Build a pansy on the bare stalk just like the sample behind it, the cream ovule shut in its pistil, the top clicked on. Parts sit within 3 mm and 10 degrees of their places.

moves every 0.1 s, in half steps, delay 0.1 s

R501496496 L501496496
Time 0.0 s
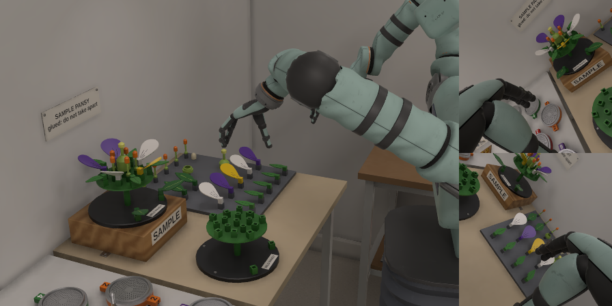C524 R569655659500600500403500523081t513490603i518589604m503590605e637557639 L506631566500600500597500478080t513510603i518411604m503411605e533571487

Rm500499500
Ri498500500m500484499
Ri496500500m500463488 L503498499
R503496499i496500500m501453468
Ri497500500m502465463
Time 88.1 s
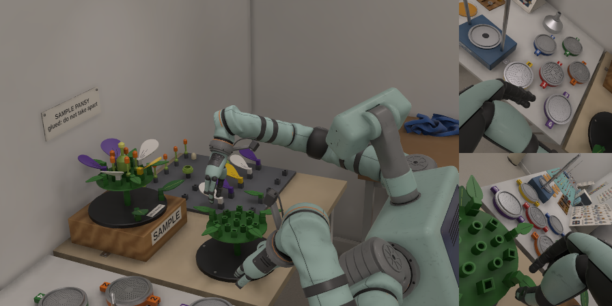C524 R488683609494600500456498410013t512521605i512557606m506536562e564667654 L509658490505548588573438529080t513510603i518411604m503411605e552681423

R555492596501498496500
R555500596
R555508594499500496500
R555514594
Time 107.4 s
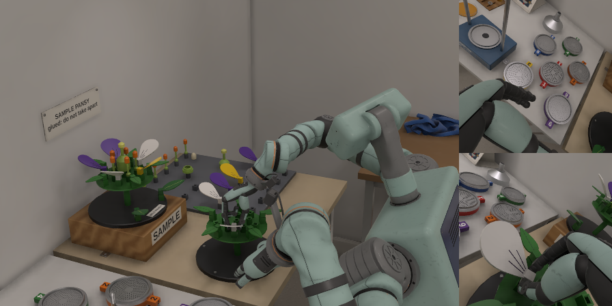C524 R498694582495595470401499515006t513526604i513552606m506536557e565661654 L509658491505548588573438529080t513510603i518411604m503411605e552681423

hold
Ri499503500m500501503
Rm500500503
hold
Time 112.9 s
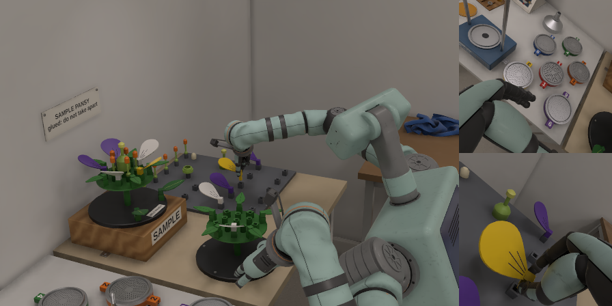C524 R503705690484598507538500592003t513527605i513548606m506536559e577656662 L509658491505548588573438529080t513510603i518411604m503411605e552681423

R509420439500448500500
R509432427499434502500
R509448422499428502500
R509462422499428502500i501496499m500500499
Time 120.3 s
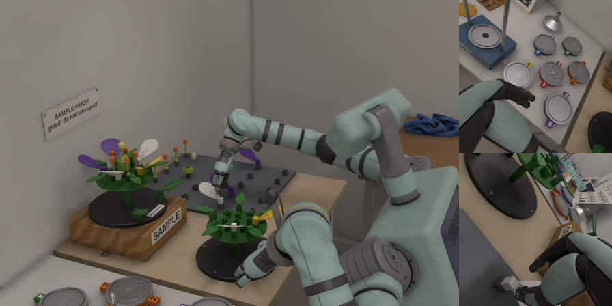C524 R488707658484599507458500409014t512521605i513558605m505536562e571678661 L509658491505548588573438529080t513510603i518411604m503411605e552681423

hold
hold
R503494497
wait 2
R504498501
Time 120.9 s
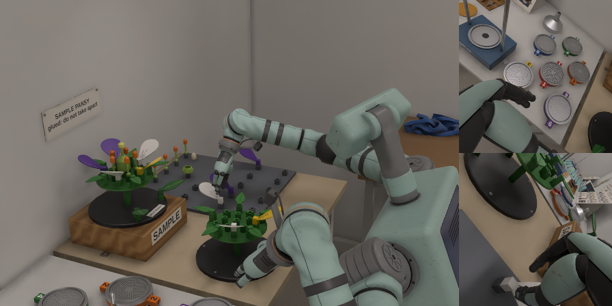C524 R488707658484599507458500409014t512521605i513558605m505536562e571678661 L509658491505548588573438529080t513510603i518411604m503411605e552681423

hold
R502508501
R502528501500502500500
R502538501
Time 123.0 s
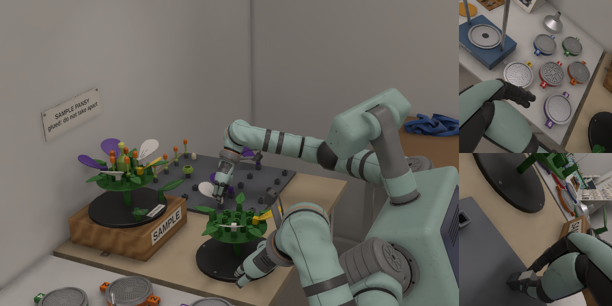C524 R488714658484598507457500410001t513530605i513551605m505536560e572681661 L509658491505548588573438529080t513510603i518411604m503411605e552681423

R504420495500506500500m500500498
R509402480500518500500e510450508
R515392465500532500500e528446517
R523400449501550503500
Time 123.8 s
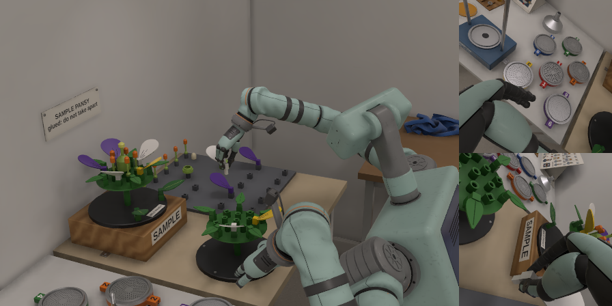C524 R494679641490598518414500449001t513530605i513551605m505536558e584658667 L509658491505548588573438529080t513510603i518411604m503411605e552681423

R529476425501572503500
R527484425501574503500
R527492427502574501500
R527502427503574499500
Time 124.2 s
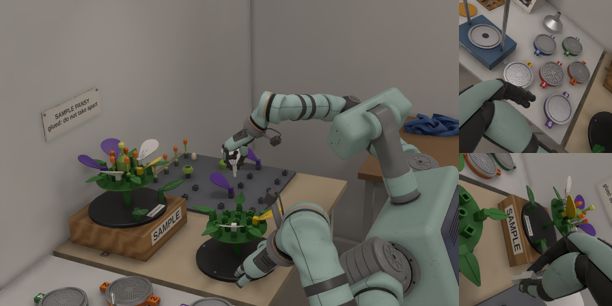C524 R500675625500597524400499503001t513530605i513551605m505536558e579644659 L509658491505548588573438529080t513510603i518411604m503411605e552681423

R527512427501574498500
R527526431501572498500
R525540437503566499500
R518544457502546501500
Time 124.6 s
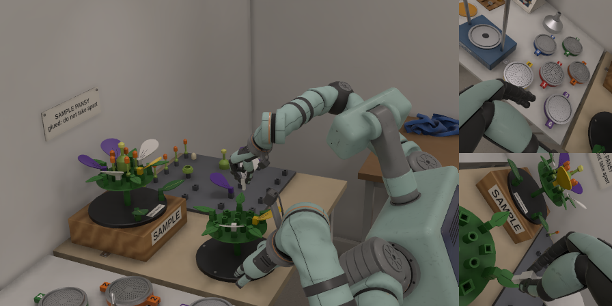C524 R507682607515596522420499560001t513530605i513551605m505536558e568629640 L509658490505548588573438529080t513510603i518411604m503411605e552681423

R512542479500524500500
R506526494500510500500 L503496503
hold
hold
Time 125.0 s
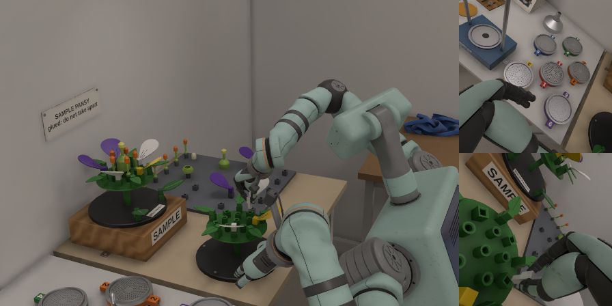C524 R508688604518596521427499568001t513530605i513551605m505536558e565629635 L509658491505548588573438529080t513510603i518411604m503411605e552681423

hold
R503498499500504500500
R503502499504508501500
R504506499504508499500
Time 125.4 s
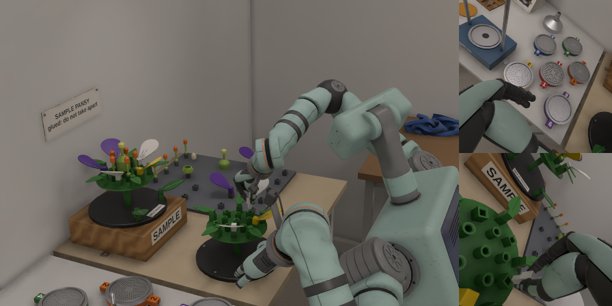C524 R508688604518596521428498570001t513530605i513551605m505536558e565628634 L509658491505548588573438529080t513510603i518411604m503411605e552681423

R504510499
R502514501
R502516501
R504516501
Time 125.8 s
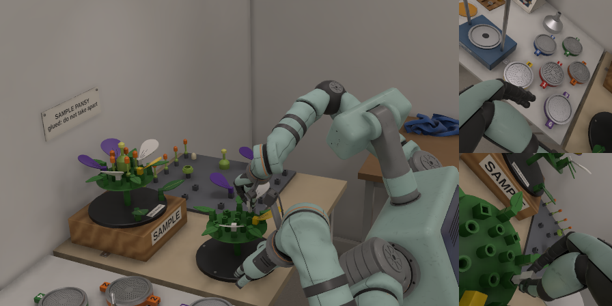C524 R508691604519596522430498572001t513530605i513551605m505536558e563629633 L509658491505548588573438529080t513510603i518411604m503411605e552681423

R504516501t501505498i500496499m500500499
hold
hold
hold
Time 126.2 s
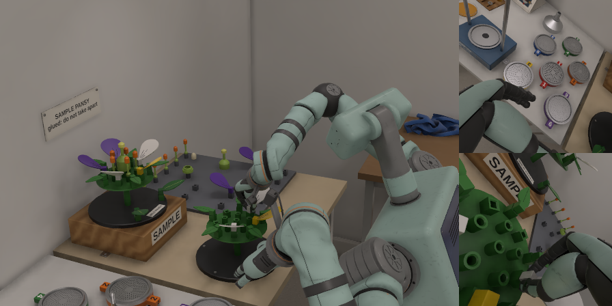C524 R508694604519596522430498572001t513530604i513551605m505537557e563630633 L509658491505548588573438529080t513510603i518411604m503411605e552681423

hold
R502498501
Rt500502500i500498500
Rt501500500i500500501
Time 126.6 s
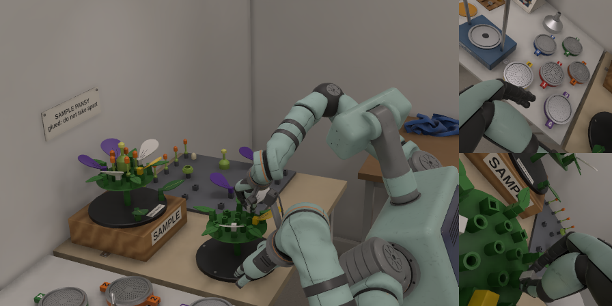C524 R508694604519596522430498572001t513530605i513551606m505536557e562630633 L509658491505548588573438529080t513510603i518411604m503411605e552681423

Rt500499500i500501500
Rt500498499i500502499
Rt500498500i500502499
Rt500497500i500503500
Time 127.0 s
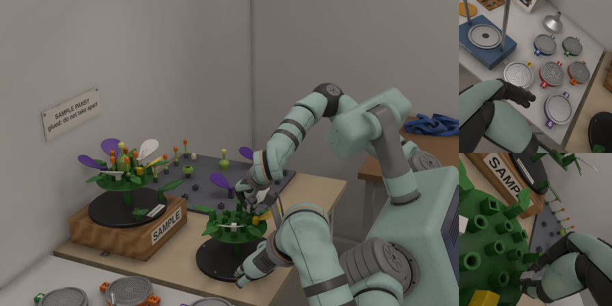C524 R508694604519596522430498572003t513529604i513553605m505536557e562630633 L509658491505548588573438529080t513510603i518411604m503411605e552681423

Rt500493500i500505500m500500502
Ri500504500m500499503
hold
Rm500500502
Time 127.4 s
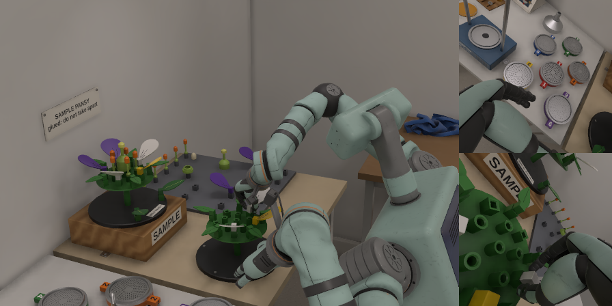C524 R508694604519596522430498572011t513522604i513557605m505536559e562630633 L509658491505548588573438529080t513510603i518411604m503411605e552681423

Rm500500502
hold
R504486499m500501501
R504466499m500501501
R500442511500492500500
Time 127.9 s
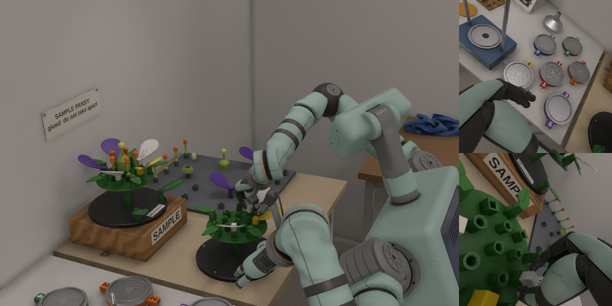C524 R508692604519596522430498572013t513521604i513558605m505536561e564628633 L509658491505548588573438529080t513510603i518411604m503411605e552681423

R497422531499478502500e533498544
R495426554497458501500
R492446576496440501500
R489466590496432501500
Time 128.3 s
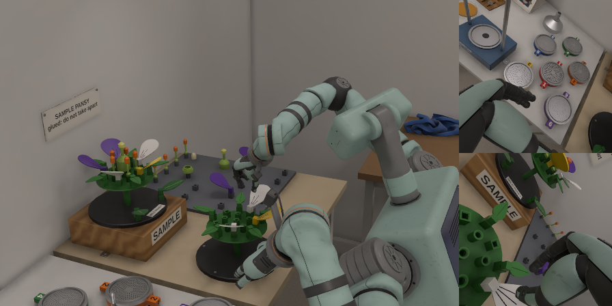C524 R507678612513596524415498553013t513521604i513558605m505536562e573633648 L509658490505547588573438529080t513510603i518411604m503411605e552681423

R488480593496430501500
R488490593496428501500
R489498594497428501500
R490506592497428501500
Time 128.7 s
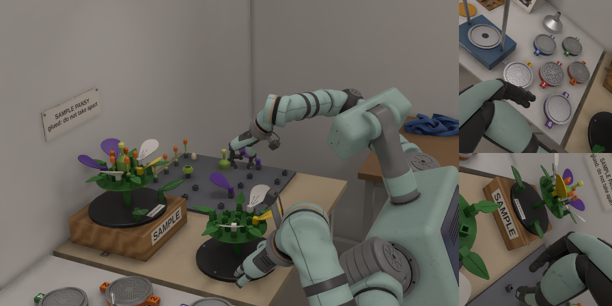C524 R503674633500597523400500502013t513521604i513558605m505536562e587650666 L509658491505548588573438529080t513510603i518411604m503411605e552681423

R488514591496428499500
R486522593496428499500
R486532593498428499500
R486546591500428500500
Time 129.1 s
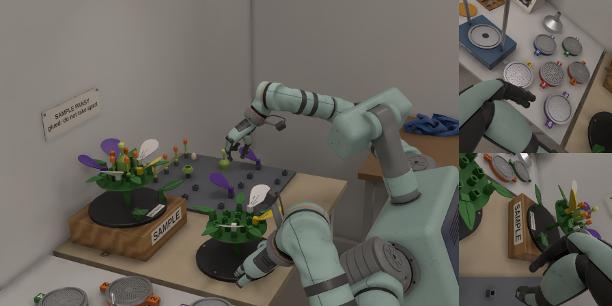C524 R500679653489598516414499449013t513521604i513558605m505536562e590662670 L509658491505548588573438529080t513510603i518411604m503411605e552681423

R488560587501430498500
R490576575501440498500
R490590556501454498500
R496584535503470497500
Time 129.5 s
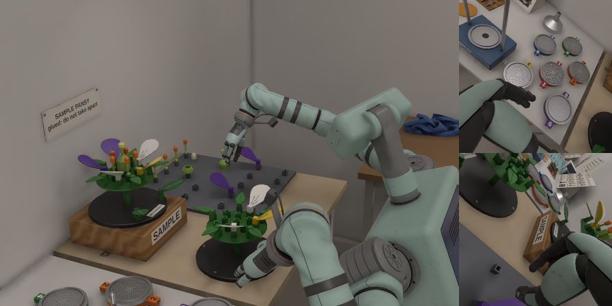C524 R496694671484598507448498415013t513521604i513558605m505536562e577671665 L509658491505548588573438529080t513510603i518411604m503411605e552681423

R501566515503484497500
R502538505
R504514499
R503500497502500501500
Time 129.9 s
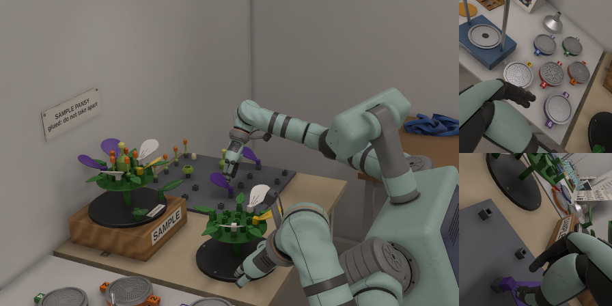C524 R496707675485599506457499410013t513521604i513558605m505536562e574675663 L509658491505548588573438529080t513510603i518411604m503411605e552681423

hold
hold
R501516498502500501500
R501534498
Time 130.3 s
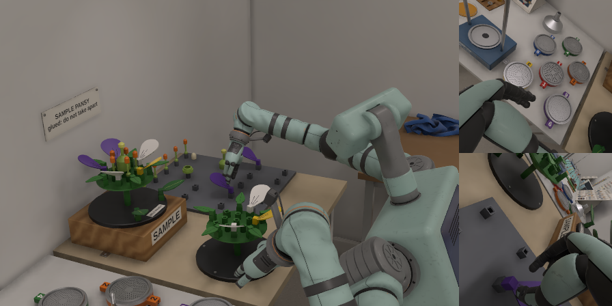C524 R495709675484598507457500410013t513521604i513558605m505536562e574676663 L509658491505548588573438529080t513510603i518411604m503411605e552681423

R502538501
R503530499
R503514497
R503502499
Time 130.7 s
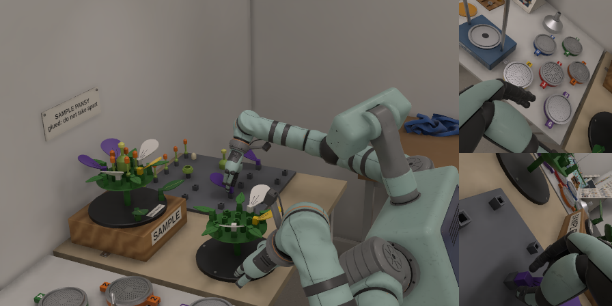C524 R495716675484598507457500410013t513521604i513558605m505536562e575680663 L509658491505548588573438529080t513510603i518411604m503411605e552681423

hold
hold
Rt500502500i500498500
Rt500504500i500495500
Rt500504500
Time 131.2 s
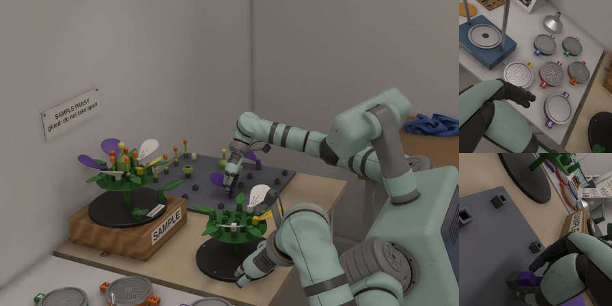C524 R495716675484598507457500410012t513522604i513557605m505536562e574680663 L509658491505548588573438529080t513510603i518411604m503411605e552681423

Rt500504500i500495500
Rt500503500i500495500
Rt500503500i500495500
Rt500504500i501495500
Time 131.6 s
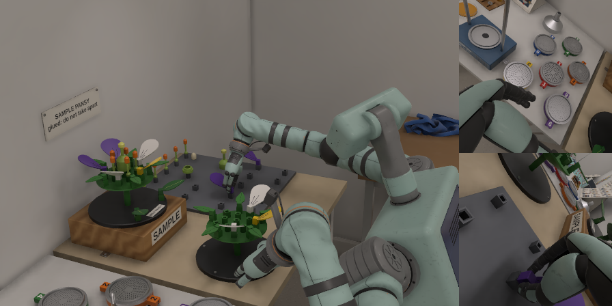C524 R495716675484598507457500410005t513527604i513551606m505537562e574680663 L509658491505548588573438529080t513510603i518411604m503411605e552681423

Rt500501499i500498499
R505494498t500503499i500496498m500500498
R504484499m500500497
R503470499t501505499i501495499
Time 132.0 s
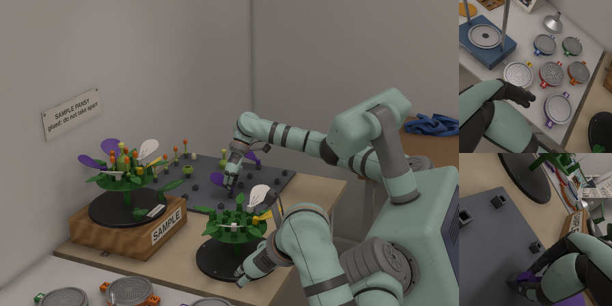C524 R495715675484598508457500410004t513527604i513549605m505537561e575679663 L509658491505548588573438529080t513510603i518411604m503411605e552681423

R503450497m500500497
R503434492502502501500
R503418474502506501500e509462505
R502410452501512503500e519460513
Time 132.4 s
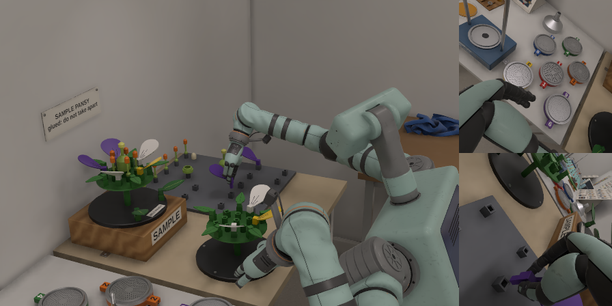C524 R495704673484598509456501410003t513527604i514549605m505537558e576673664 L509658491505548588573438529080t513510603i518411604m503411605e552681423

R502418430501518503500
R500432411499524504500
R500448400501526504500
R499460396501526504500
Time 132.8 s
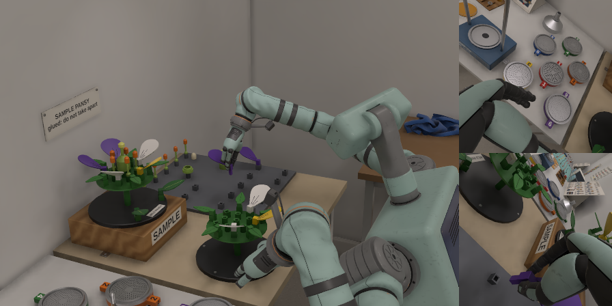C524 R495687657484598512443501418003t513527604i514549605m505537558e582666667 L509658491505548588573438529080t513510603i518411604m503411605e552681423

R499470391501528504500
R498480389501528503500
R498488387501528503500
R498494387501530504500
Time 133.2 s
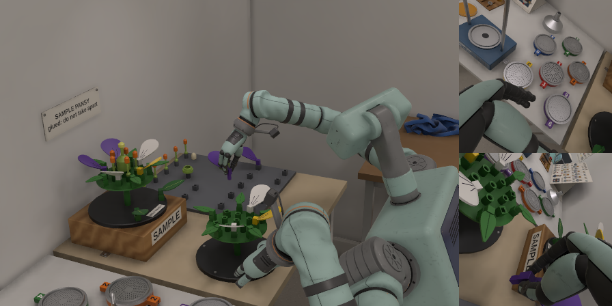C524 R494682632485597518426501432003t513527604i514548605m505537558e580661665 L509658491505548588573438529080t513510603i518411604m503411605e552681423

R499504391501528504500
R499514402501524503500
R501522428501518503500
R500524458501512503500
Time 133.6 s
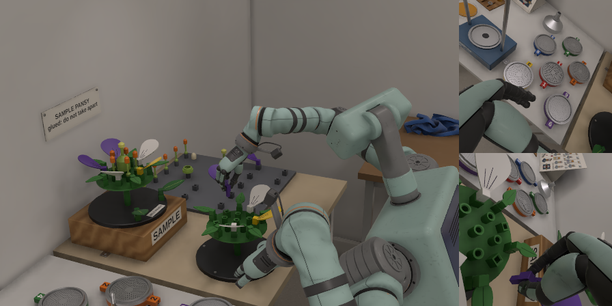C524 R493685608486596523414500450003t513527604i514548605m505537558e572657659 L509658490505548588573438529080t513510603i518411604m503411605e552681423

R502514482
R503502497
R504498501498500499500
hold
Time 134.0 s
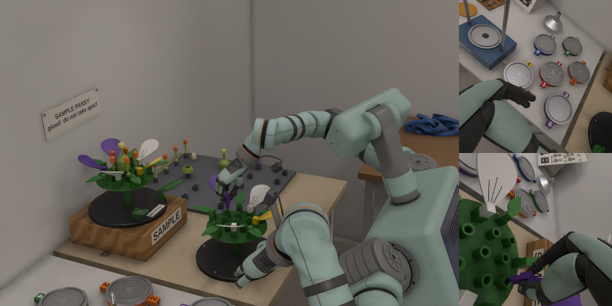C524 R493688606487596524412500452003t513527604i514548605m505537558e571658658 L509658491505548588573438529080t513510603i518411604m503411605e552681423

hold
R501498503502500505500
R501502504505500508500
R501508503
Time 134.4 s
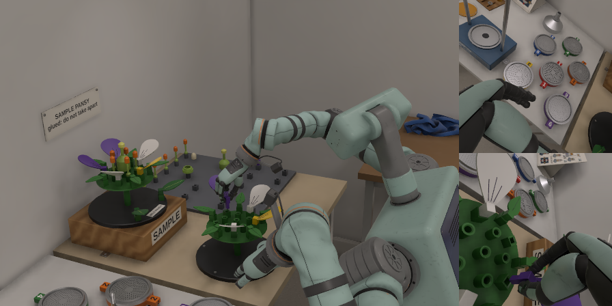C524 R493688606485596525412498452002t513527604i514548605m505537558e571658659 L509658490505548588573438529080t513510603i518411604m503411605e552681423

R502512501501502503500
R502514501
R502516501
R504516501
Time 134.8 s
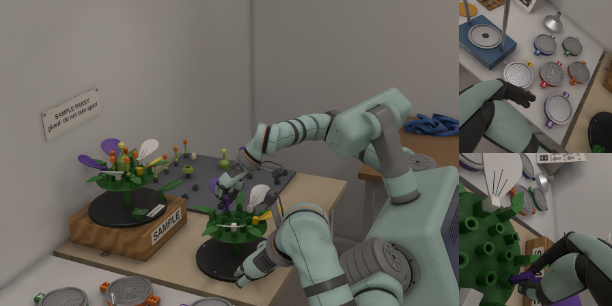C524 R493691607483595526412497452002t513527604i514548605m505537558e571660659 L509658491505548588573438529080t513510603i518411604m503411605e552681423

R504514501
hold
hold
hold
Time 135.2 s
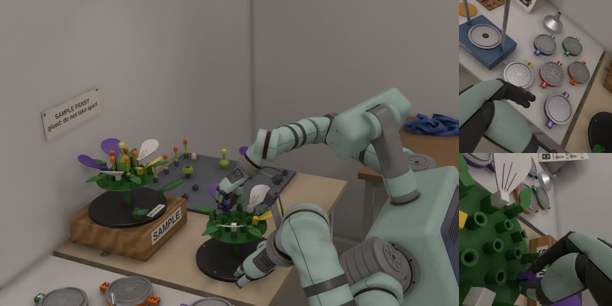C524 R493694607483595526412498453002t513527604i514548605m505537558e571661659 L509658491505548588573438529080t513510603i518411604m503411605e552681423

R502498501t500502500i500498500
Rt499500500i500499500
Rt500499500i500501500
Rt500498500i500502500
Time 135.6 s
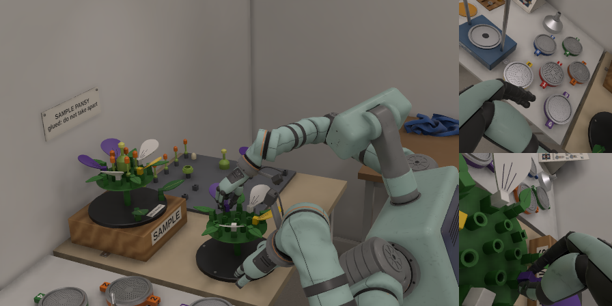C524 R493694607483595526412497452003t513527605i513549606m505537558e571661659 L509658490505548588573438529080t513510603i518411604m503411605e552681423

Rt501498500i500503500
Rt501497500i500503500
Rt500495500i499507500m500500502
Rt499497500
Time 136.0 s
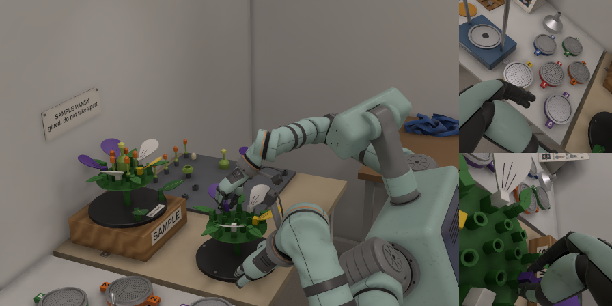C524 R493694607483595526412498452008t513524605i514552606m505537558e571662659 L509658491505548588573438529080t513510603i518411604m503411605e552681423

hold
Rm500500502
hold
Rm500500502
hold
Rm500500501
R502486501
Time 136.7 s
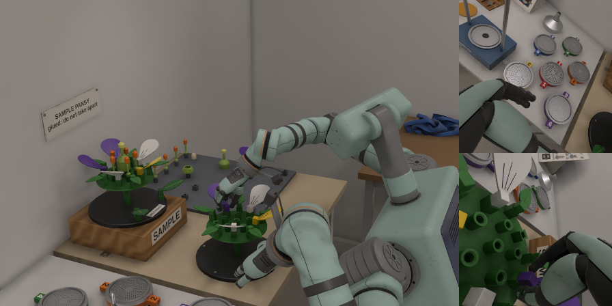C524 R493694607483595526412498452013t512521605i513558606m506537562e571662659 L509658491505548588573438529080t513510603i518411604m503411605e552681423

R502468501
R507448511498506499500
R510430531496518499500
R515430559494534498500
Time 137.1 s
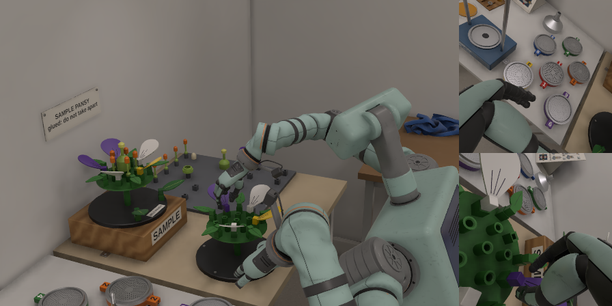C524 R493686608485595526410497456013t512521605i513558606m506536562e573655659 L509658491505548588573438529080t513510603i518411604m503411605e552681423

R520446586491552497500
R522464604489562496500
R523474608488564498500
R524482609489566500500
